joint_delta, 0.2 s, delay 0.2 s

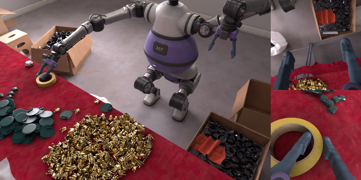R joints 84 32 -103 30 -67 17 -13, 835 -445 761, 87 2 -49, 2 -100 0, 22. L joints 12 128 8 105 132 -98 17, 332 439 1013, 0 0 -100, 0 100 0, 100. Torso joints 22. Camera 1277 643 1590, -57 -45 -69, -60 80 -2

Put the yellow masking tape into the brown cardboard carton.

R502501498502498500504485
